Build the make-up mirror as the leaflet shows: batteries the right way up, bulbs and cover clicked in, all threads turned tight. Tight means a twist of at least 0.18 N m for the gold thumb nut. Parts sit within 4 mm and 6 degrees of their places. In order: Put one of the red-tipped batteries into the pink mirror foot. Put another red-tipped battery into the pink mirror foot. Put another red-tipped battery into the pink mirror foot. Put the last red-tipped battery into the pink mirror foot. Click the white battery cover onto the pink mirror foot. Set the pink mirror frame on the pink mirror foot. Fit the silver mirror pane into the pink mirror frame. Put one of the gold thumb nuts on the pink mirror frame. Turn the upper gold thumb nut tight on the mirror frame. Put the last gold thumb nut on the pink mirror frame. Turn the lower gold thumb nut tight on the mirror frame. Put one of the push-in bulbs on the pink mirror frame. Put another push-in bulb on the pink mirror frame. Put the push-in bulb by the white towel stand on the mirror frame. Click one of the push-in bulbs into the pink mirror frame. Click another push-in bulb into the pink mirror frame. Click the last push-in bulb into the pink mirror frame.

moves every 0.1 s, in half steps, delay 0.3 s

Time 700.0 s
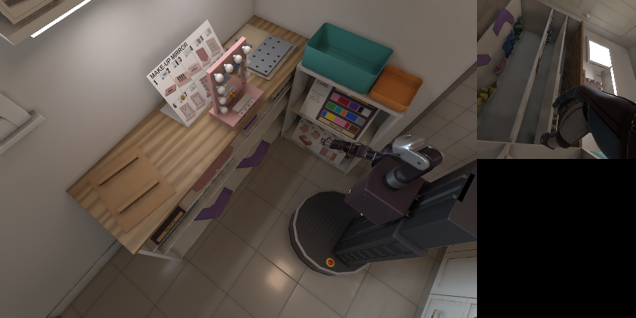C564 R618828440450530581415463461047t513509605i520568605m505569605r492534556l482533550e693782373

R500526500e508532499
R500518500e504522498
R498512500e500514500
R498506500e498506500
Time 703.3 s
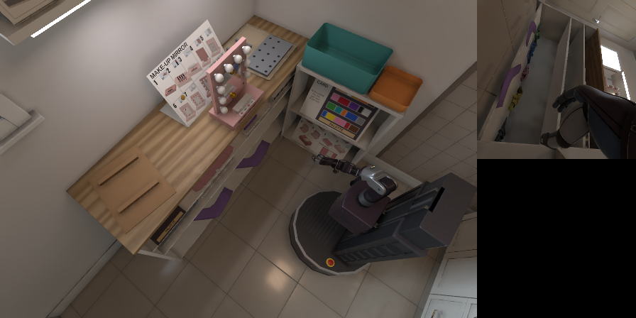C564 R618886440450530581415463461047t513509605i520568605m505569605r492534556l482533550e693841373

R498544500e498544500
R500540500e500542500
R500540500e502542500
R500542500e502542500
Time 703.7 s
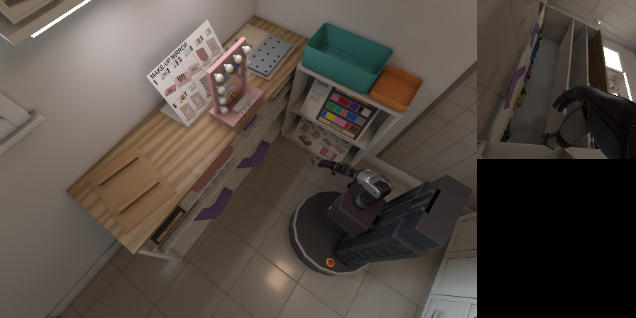C564 R618895440450530581415463461047t513509605i520568605m505569605r492534556l482533550e693850374

R500542500e500542500
R500544500e498542500
R500540500e500540500
R500540500e500540500
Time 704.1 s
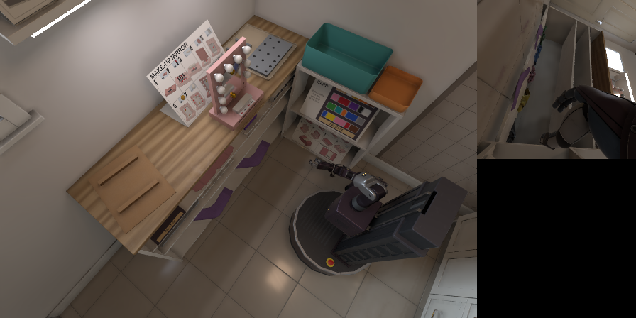C564 R618904440450530581415463461047t513509605i520568605m505569605r492534556l482533550e693859374

R500540500e500540500
R498536500e502540500
R498530500e508536499
R500522500e506528498
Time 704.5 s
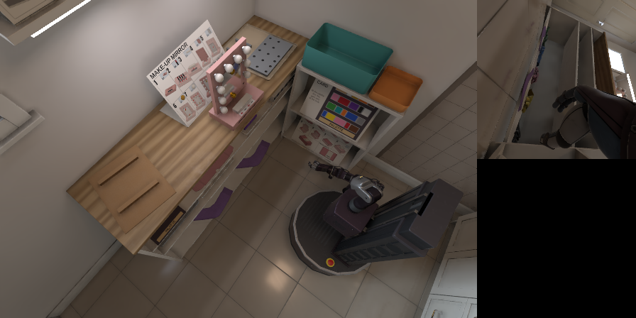C564 R618913440450530581415463461047t513509605i520568605m505569605r492534556l482533550e693868374

R500514500e502516500
Re500506500
hold
R500500500
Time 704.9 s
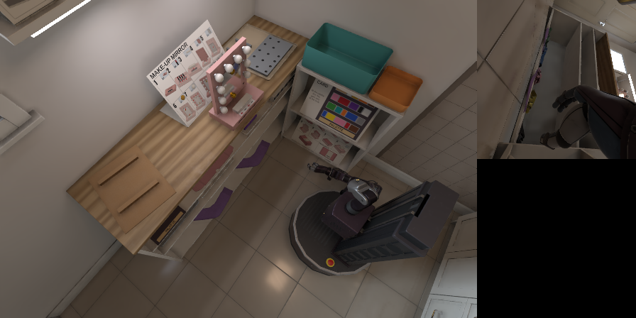C564 R618919440450530581415463461047t513509605i520568605m505569605r492534556l482533550e694874373

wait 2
B501502498
B503508494
B507517488
B510525481
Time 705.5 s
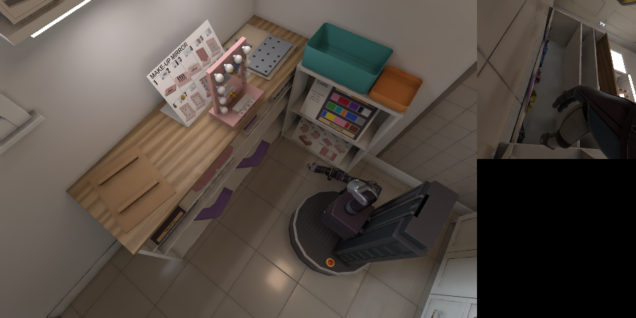C564 R618919440450530581415463461047t513509605i520568605m505569605r492534556l482533550e694874373

B514533474
B517541468
B520547464
B522552460
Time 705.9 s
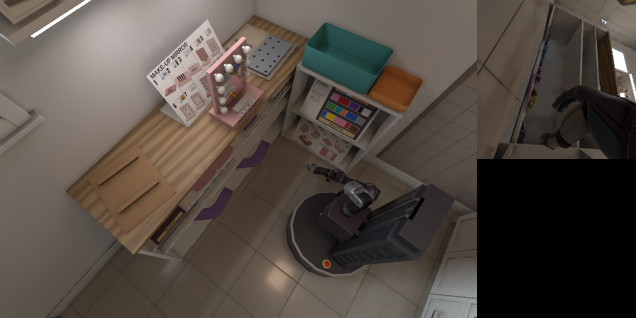C564 R615919436454530584414463465047t513509605i520568605m505569605r492534556l482533550e687874365

B524557457
B526561453
B527562452
B528563451
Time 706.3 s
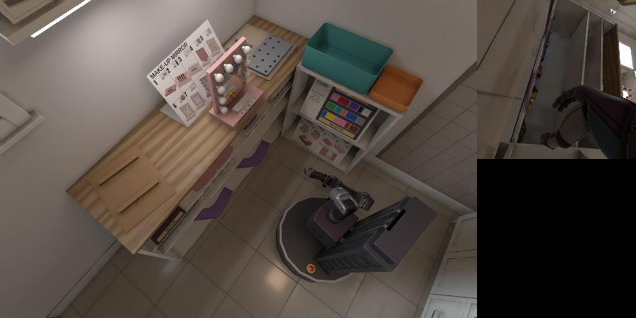C564 R607919427465530589410463477047t513509605i520568605m505569605r492534556l482533550e670874348

B528563450
B526560453
B525559455
B523555458
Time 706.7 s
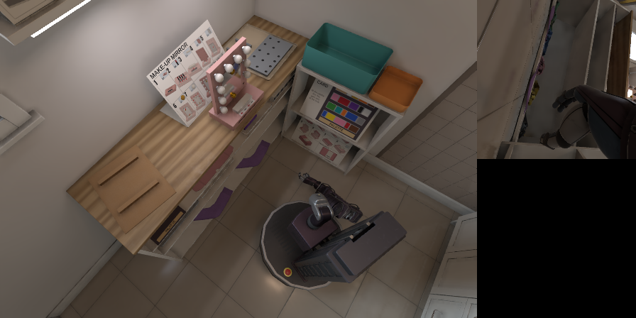C564 R597919418477530593408463489047t513509605i520568605m505569605r492534556l482533550e647874330

B522550461
B519543466
B515537471
B512529478
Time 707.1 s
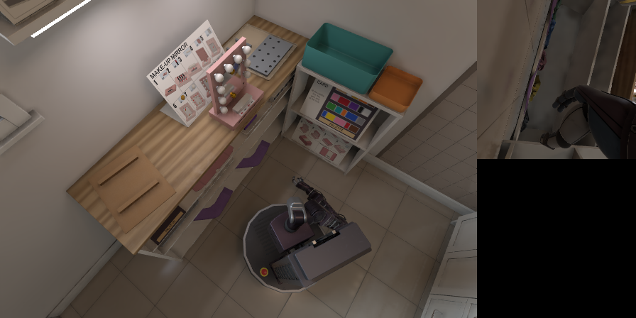C564 R586919411490530595407463501047t513509605i520568605m505569605r492534556l482533550e625874317

B509521484
B505513490
hold
hold
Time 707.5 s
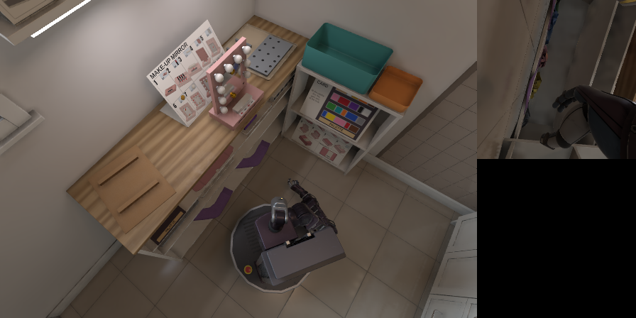C564 R579919408497530595407463509047t513509605i520568605m505569605r492534556l482533550e612874312

hold
hold
hold
Re509494507
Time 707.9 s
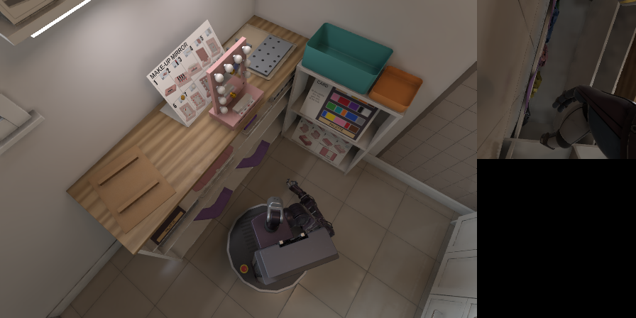C564 R578919407498530596408463510047t513509605i520568605m505569605r492534556l482533550e611874311

Re521484516
Re528478522
Re528478526
Re528478528
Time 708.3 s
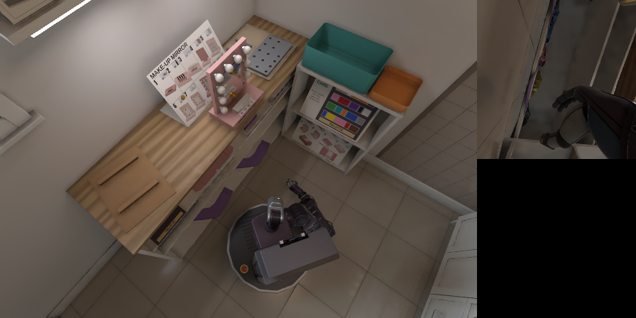C564 R578919407498530596408463510047t513509605i520568605m505569605r492534556l482533550e613873312

R502500502e524478530
R511502517500508496500e510492523
R523504536501516492500
R536508553501524490500
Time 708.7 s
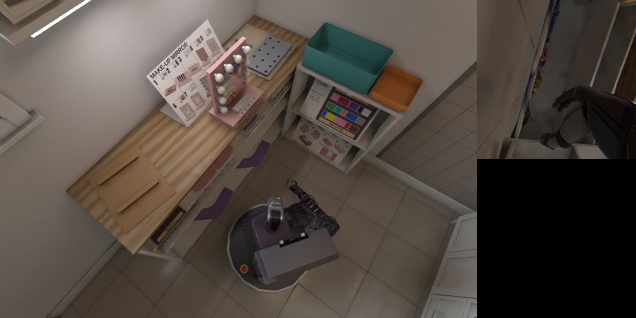C564 R579919407498530596408463510047t513509605i520568605m505569605r492534556l482533550e618868318

R545508564501530488500
R548510570501532486500
R548510570501532486500
R548510570501534486500
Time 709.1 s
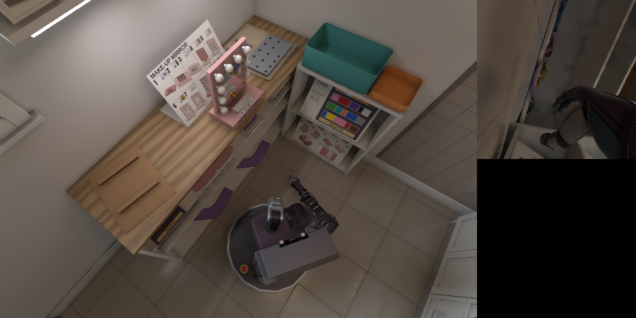C564 R586921418516528595408469524047t513509605i520568605m505569605r492534556l482533550e615872321

R550510572499534486500
R548510570499534486500
R548510572501534486500
R548510572501534486500
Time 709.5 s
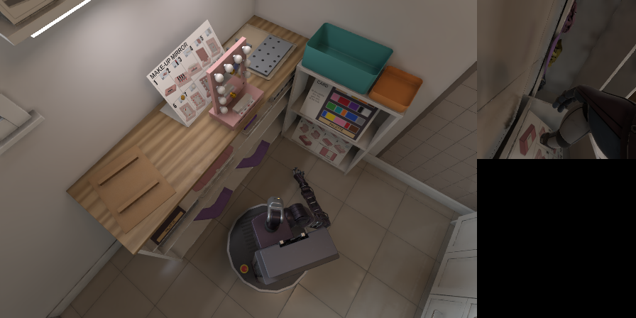C564 R598923433540525588414478545047t513509605i520568605m505569605r492534556l482533550e605879328

R546510570501532486500
R538508555499526490500
R527506540499518492500
R514502523500512496500
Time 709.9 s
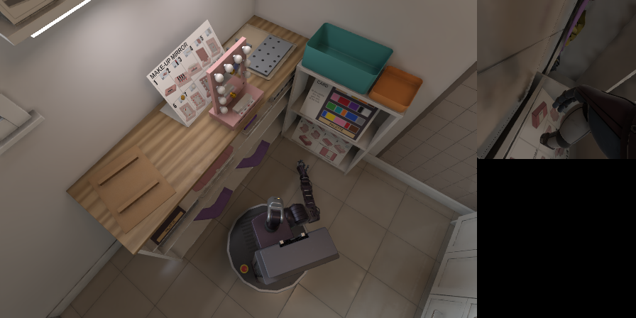C564 R609925447562519576425485564047t513509605i520568605m505569605r492534556l482533550e593884342

hold
hold
hold
hold
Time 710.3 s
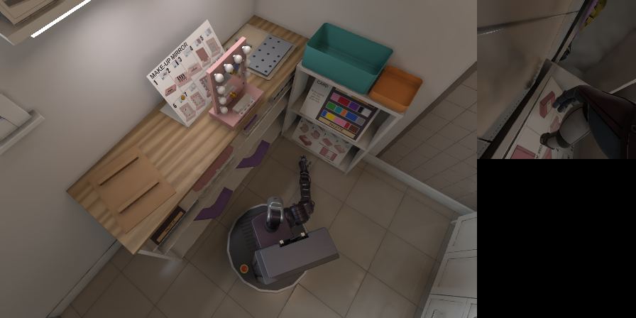C564 R613925453569517570431488571047t513509605i520568605m505569605r492534556l482533550e588883350

hold
R502498500
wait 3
Rt502502500i500503500
Rt523514499i501510500m500507501r500500502l500500501
Rt541533489i502534491m500527500r499505526l500499509
Rt541550475i502542482m499544492r495538545l495515532
Rt518558463i501533482m499547482r495576530l485550533
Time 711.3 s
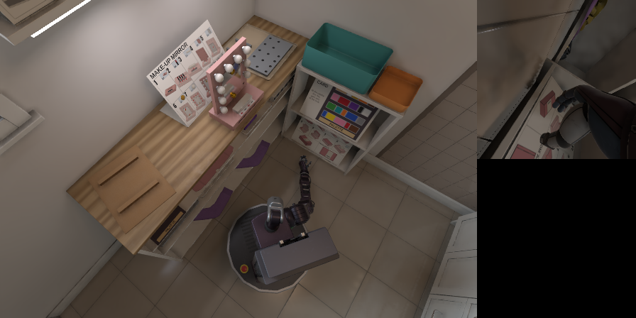C564 R613925453569517570431488571047t515511605i520570605m505569605r492534556l482533550e589883350

Rt494547467m499531481r495578501l483568510
Rt487528479i500508493m499514488r497549481l489551492
Rt490511493i501506494m499505494r499518486l497524485
Rt495504498r500506494l500508493
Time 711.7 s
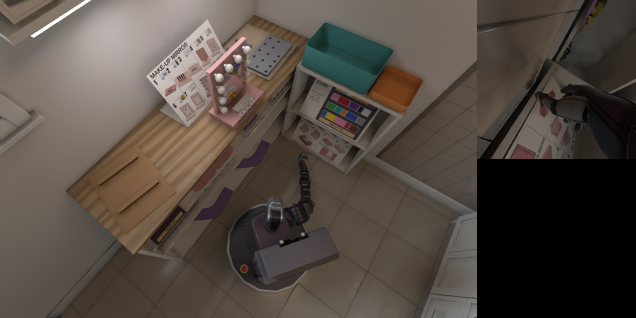C564 R613925453569517570431488571036t562568575i522613588m504620594r487589602l473563588e589883350

Rt497502499r500503497l500504496
R498494498502498504500t498501500
R494488496507498511500l500501498e513496493
R491482493512496519500l500501499e519494490
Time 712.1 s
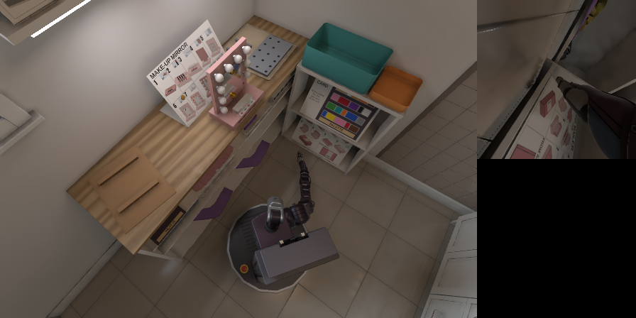C564 R613925453569517570431488571025t548586563i523620582m503628586r485621583l466603572e589883350

R487478491518496530500e525494484
R481476484521494540500l500501498e532494481
R476480476520492548500l500501498e538490475
R473488466517492556500e540486471
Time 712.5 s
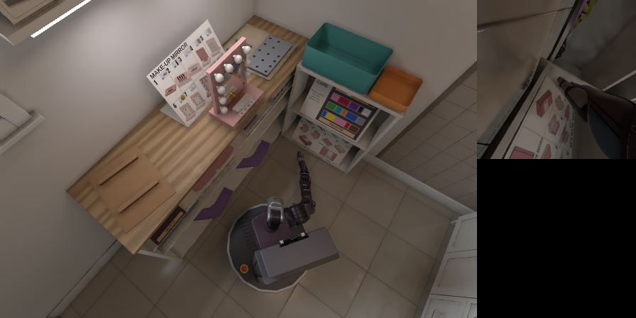C564 R611923452566519573431476568025t547587563i523621582m503628585r485622582l467603572e592882348

R472502452513496565500l500501498e545482470
R477516440504500569500e545478470
R482532428498504570500e545476470
R489546415490508569500e545476470
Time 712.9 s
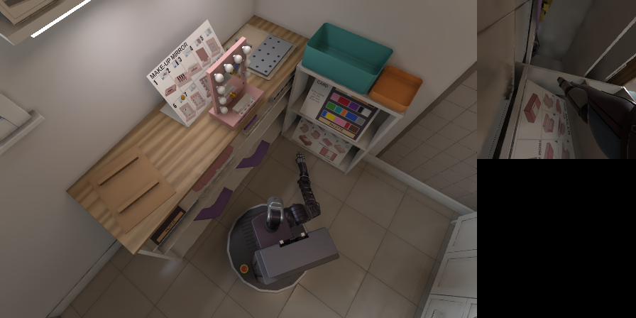C564 R606920446552532579444442560025t547587563i523621581m503628585r485622582l467602573e601880341

R498560402482516567500e545474470
R507564394477522558500e540472475
R513564391474526548500l499502498e534472479
R519560391473526540500e530474482
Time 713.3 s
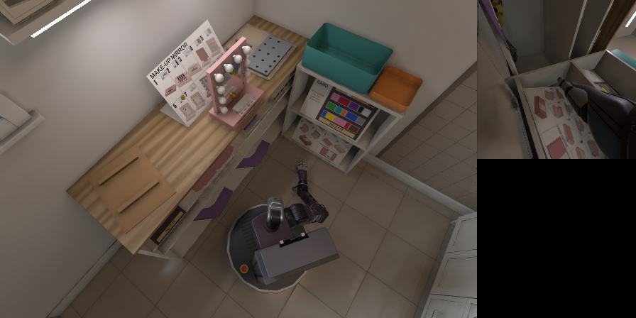C564 R602929429533557576483425564025t547587563i523621581m503628585r485622582l467602574e611874335

R520550401475526530500e525478486
R519540415478522520500l500501498e519482490
R513526439483516513500e513486493
R509514467489510507500e506492497
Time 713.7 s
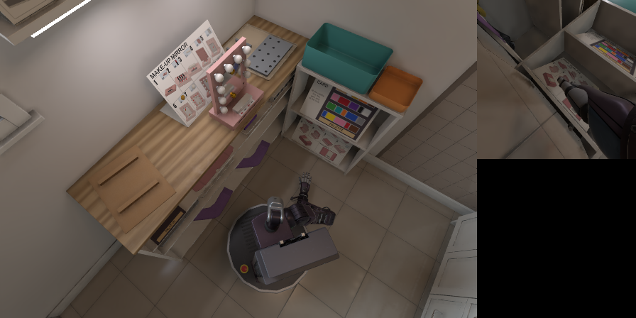C564 R605944403521580556524440577025t547587563i523621581m503628585r485622582l466603572e617869330

R503504488l500501499
R500500498
hold
Rl500501498
